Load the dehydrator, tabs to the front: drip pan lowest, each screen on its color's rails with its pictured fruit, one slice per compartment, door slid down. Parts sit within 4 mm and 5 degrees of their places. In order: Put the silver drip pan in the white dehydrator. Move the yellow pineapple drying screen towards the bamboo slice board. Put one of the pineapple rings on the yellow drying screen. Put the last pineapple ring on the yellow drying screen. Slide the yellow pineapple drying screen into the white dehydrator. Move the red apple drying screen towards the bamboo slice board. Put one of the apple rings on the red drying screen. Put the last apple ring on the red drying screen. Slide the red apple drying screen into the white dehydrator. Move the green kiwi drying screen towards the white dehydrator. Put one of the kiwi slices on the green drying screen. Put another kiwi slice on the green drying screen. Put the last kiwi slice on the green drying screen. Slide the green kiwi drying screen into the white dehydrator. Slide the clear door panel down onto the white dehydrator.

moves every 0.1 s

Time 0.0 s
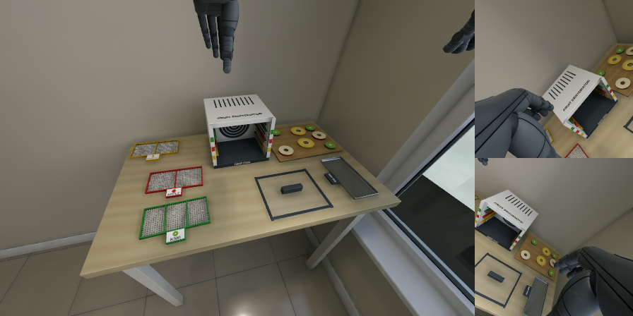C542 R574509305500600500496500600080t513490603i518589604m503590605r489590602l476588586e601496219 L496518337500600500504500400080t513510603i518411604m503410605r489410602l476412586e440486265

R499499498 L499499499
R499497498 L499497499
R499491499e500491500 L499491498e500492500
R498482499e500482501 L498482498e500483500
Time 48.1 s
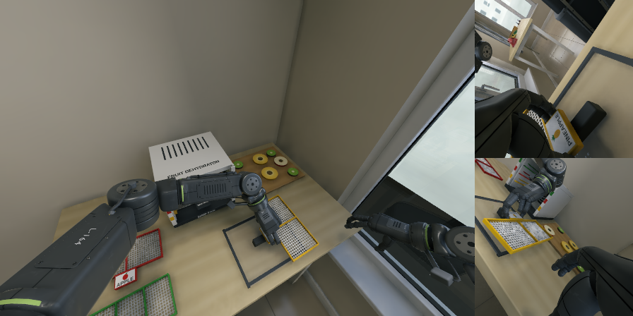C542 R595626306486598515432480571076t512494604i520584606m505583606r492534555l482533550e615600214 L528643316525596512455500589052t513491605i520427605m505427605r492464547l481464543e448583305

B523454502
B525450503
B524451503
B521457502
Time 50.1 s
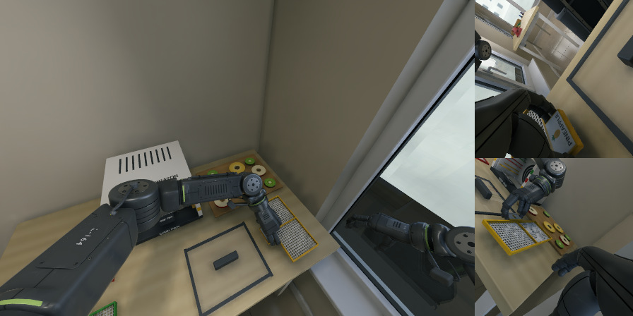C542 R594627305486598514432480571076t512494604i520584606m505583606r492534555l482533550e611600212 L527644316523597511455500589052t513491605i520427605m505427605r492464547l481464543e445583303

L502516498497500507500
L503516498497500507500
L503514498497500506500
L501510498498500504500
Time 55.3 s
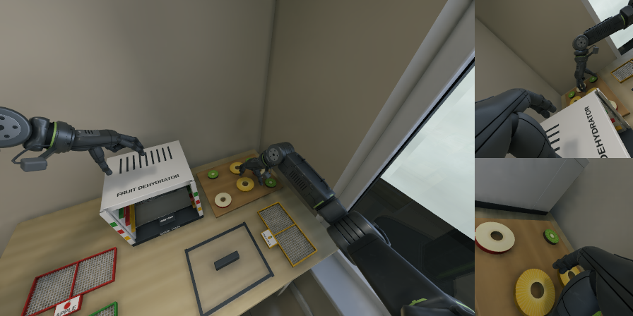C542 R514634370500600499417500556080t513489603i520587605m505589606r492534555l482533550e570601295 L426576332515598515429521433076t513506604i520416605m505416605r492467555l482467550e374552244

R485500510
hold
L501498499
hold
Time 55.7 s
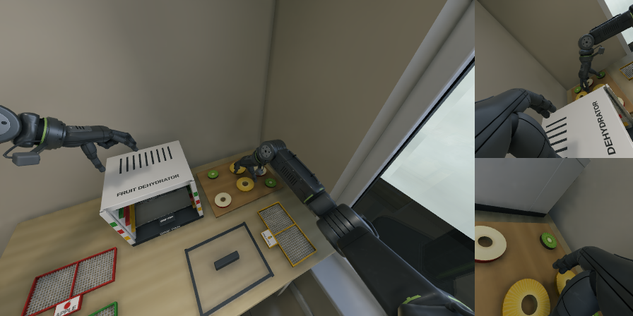C542 R509635373500600500417500556080t513489603i520587605m505589606r492534555l482533550e566599297 L423574333515598515433521429076t513506604i520416605m505416605r492467555l482467550e374552244

hold
hold
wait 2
L504499498
hold
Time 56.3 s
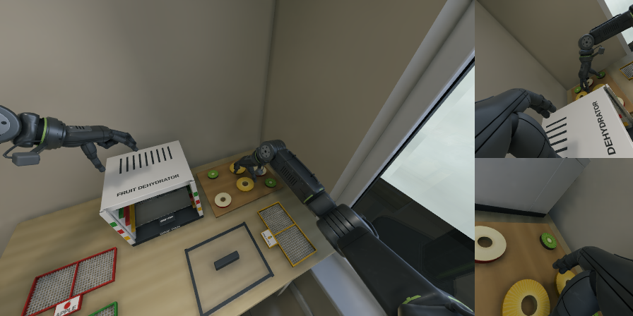C542 R509635373500600500417500556080t513489603i520587605m505589606r492534555l482533550e566600297 L423574333515598515433521429076t513506604i520416605m505416605r492467555l482467550e374552244

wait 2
L501499499
hold
R501500499
R502508499
R503518498
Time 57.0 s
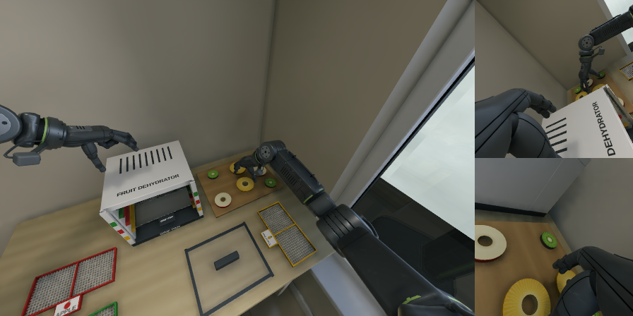C542 R509636373500600500417500556080t513489603i520587605m505589606r492534555l482533550e565600297 L423574333515598515433521429076t513506604i520416605m505416605r492467555l482467550e374552244

R503526498
R502529498
R502526498
R501522498
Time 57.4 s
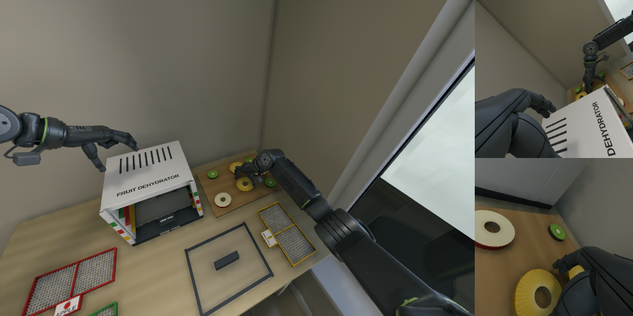C542 R510644373500600500417500556080t513489603i520587605m505589606r492534555l482533550e564602295 L423574333515598515433521429076t513506604i520416605m505416605r492467555l482467550e374552244

R501515499
hold
R501502499500500500500
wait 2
R501499499
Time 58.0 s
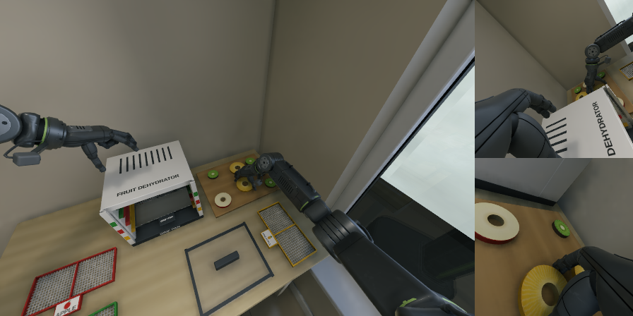C542 R510648373500600500417500556080t513489603i520587605m505589606r492534555l482533550e563603295 L423574333515598515433521429076t513506604i520416605m505416605r492467555l482467550e374552244

Rt500506501i500498500m500499499
Rt500510502i500495501m500495500
Rt500509501i500496500
Rt500501500i501504499m500495500
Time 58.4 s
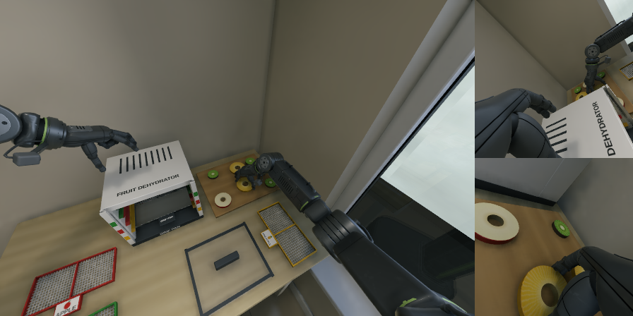C542 R510648373500600500417500556077t513495604i519583606m505585605r492534555l482533550e563603295 L423574333515598515433521429076t513506604i520416605m505416605r492467555l482467550e374552244

Rm500495500
Rm500495500
Rt500507501i499500500m500499500
Rt500509501r500500498l500500498
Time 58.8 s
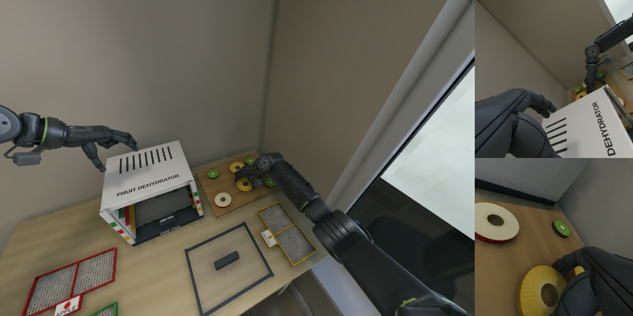C542 R510648373500600500417500556078t513494604i520587605m505582605r492534555l482533550e563603295 L423574333515598515433521429076t513506604i520416605m505416605r492467555l482467550e374552244

R501498499i500497501m500499500
R502489497500499500500t499505501m500496501r500500497
R504476495t499504501m500494501l501500498
R515471481500496500500r500500498
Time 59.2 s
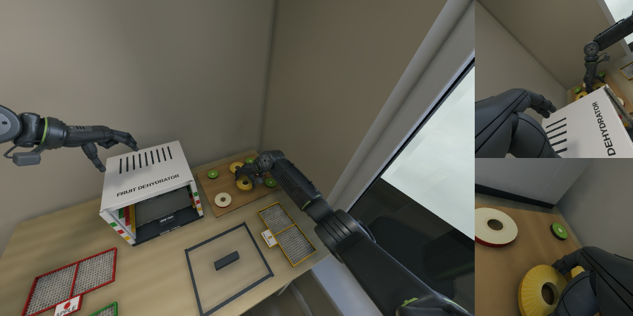C542 R511644372500600500416500555075t513497605i520585606m505584606r492534552l482533547e565602295 L423574333515598515433521429076t513506604i520416605m505416605r492467555l482467550e374552244

R528473463500493500500r500501498
R542482445500489500500e563508470
R549490434500487501500e574502463
R552496428499486501500e578492458
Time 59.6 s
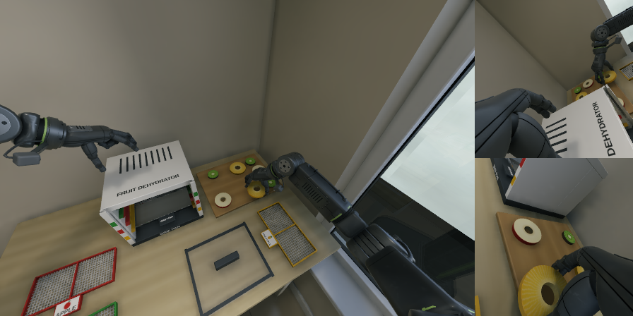C542 R521638358500600502412500547074t513497605i520585606m505584606r492534551l482533547e582605287 L423574333515598515433521429076t513506604i520416605m505416605r492467555l482467550e374552244

R552500427498486500500e572488454
R544509438498488500500
R534519452498490500500
R521525470
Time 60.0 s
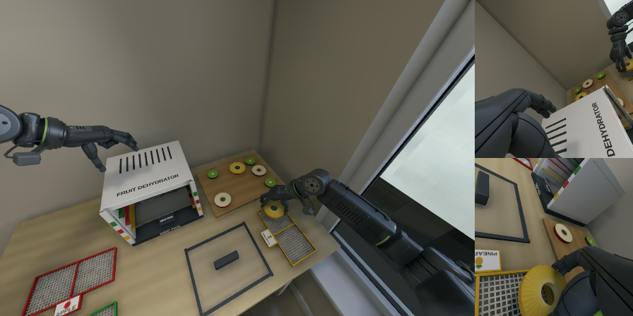C542 R537641337500600501406500533074t513497605i520585606m505584606r492534551l482533547e602602273 L423574333515598515433521429076t513506604i520416605m505416605r492467555l482467550e373552244

R511527484
R504520493
R501511498499499500500
hold
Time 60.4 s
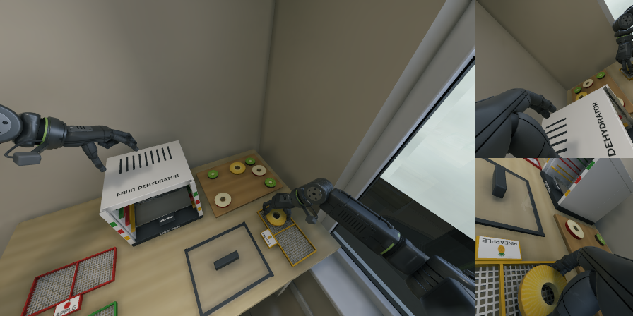C542 R539648334500600500405500532074t513497605i520584606m505584606r492534551l482533547e604603268 L423574333515598515433521429076t513506604i520416605m505416605r492467555l482467550e373552244

hold
hold
R501502498
R501504498
R502506497
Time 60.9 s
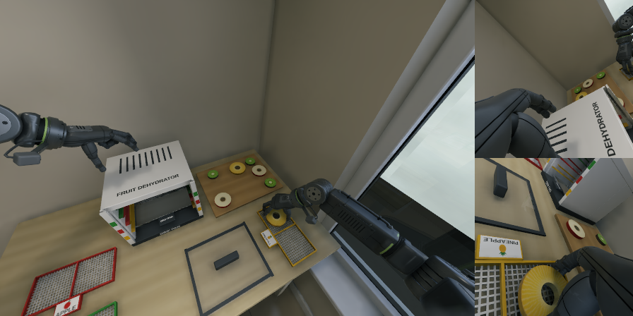C542 R539649334500600499405500531074t513497605i520584606m505584606r492534551l482533547e604603268 L423574333515598515433521429076t513506604i520416605m505416605r492467555l482467550e373552244

R501506498
hold
hold
hold
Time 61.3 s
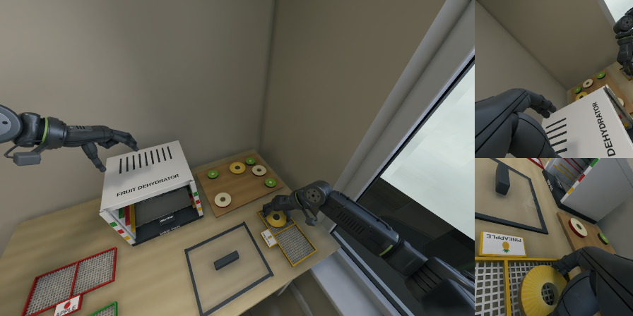C542 R539650334500600499405500531074t513497605i520585606m505584606r492534551l482533547e604604268 L423574333515598515433521429076t513506604i520416605m505416605r492467555l482467550e373552244

hold
Rt500502500m500498500
Rt499500500m500499500
Rt500499500i500501500m500501500
Rt500498500i500502499m500502500
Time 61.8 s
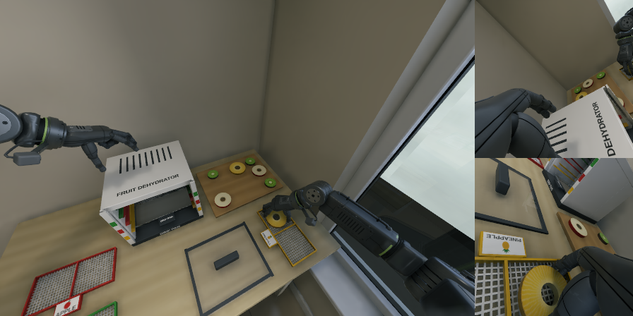C542 R539650334500600499405500531076t512496604i520584606m505584606r492534551l482533547e604604268 L423574333515598515433521429076t513506604i520416605m505416605r492467555l482467550e373552244

Rt500498500m500503500
Rt500498500m500503500
Rt500498500m500503500
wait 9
R501499499
hold
R501492500
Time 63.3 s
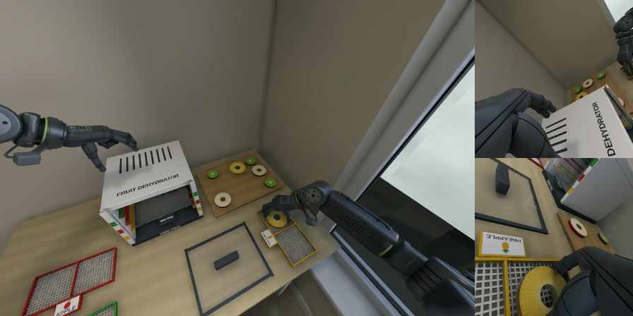C542 R539650334500600499405500531080t512492604i520583606m505588606r492534551l482533547e604604268 L423574333515598515433521429076t513506604i520416605m505416605r492467555l482467550e373552244

R501481500501501500500
R502471508501506500500t500498499i500504499r500500501l500500501
R505468522500514500500i500505499m500501500r500500502
R508473536500522500500i500505498r500500502
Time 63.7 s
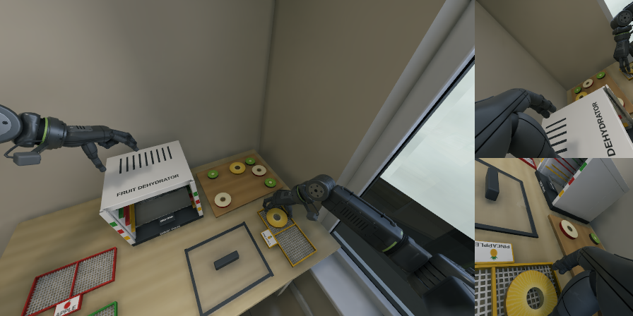C542 R539643336500600500407500537080t512491604i520585606m505589606r492534552l482533547e605602270 L423574333515598515433521429076t513506604i520416605m505416605r492467555l482467550e373552244

R510482547500528500500t501498500r500500502l500500501
R511489551500531500500i500503499l500500501
R511493552501532500500r500500502l500500501
R510495546501529500500l500500501
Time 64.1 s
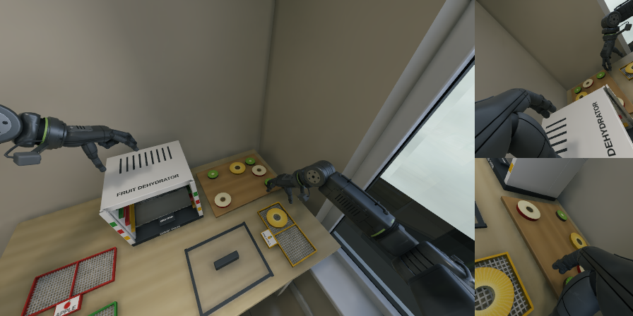C542 R543638352500600499424501565080t513489603i520587605m505589606r492534554l482533548e600601276 L423574333515598515433521429076t513506604i520416605m505416605r492467555l482467550e373552244

R508496537501524500500l500500501
R506498525501517500500l500500501
R503499513
hold
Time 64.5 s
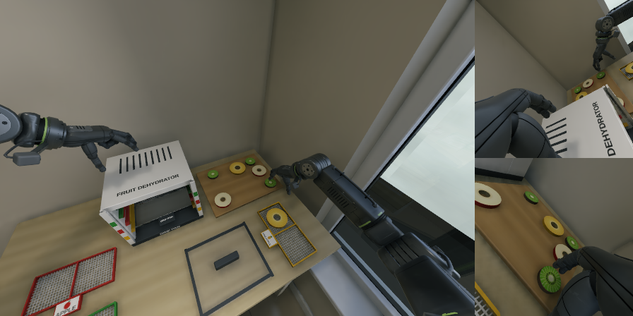C542 R545637363500600499440500580080t513489603i520588605m505589606r492534555l482533550e596602280 L423574333515598515433521429076t513506604i520416605m505416605r492467555l482467550e373552244

R501499501
hold
hold
B500500501
B500500510
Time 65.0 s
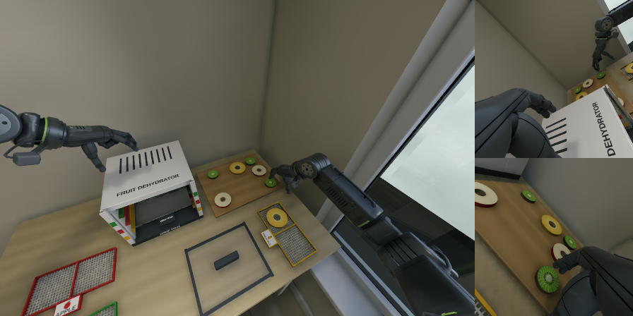C542 R545637363500600500441500581080t513489603i520588605m505589606r492534555l482533550e595602280 L423574333515598515433521429076t513506604i520416605m505416605r492467555l482467550e373552244

B500500527
B500499545
B499499557
B499499562
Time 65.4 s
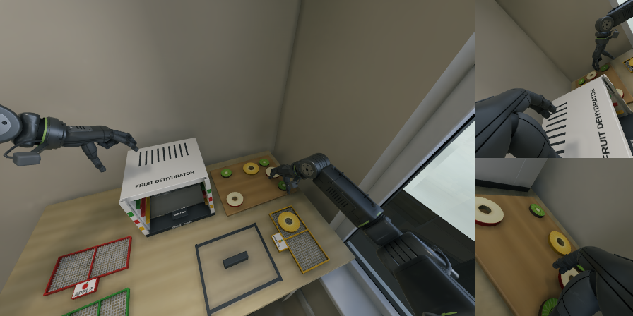C542 R545637363500600500441500581080t513489603i520588605m505589606r492534555l482533550e594602282 L423574333515598515433521429076t513506604i520416605m505416605r492467555l482467550e373552241

B499499561
B500499552
B500499537
B500500518
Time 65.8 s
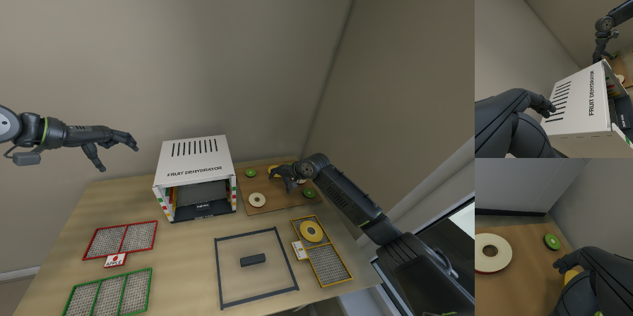C542 R545637363500600500441500581080t513489603i520588605m505589606r492534555l482533550e596602281 L423574333515598515433521429076t513506604i520416605m505416605r492467555l482467550e374552244

hold
hold
hold
hold
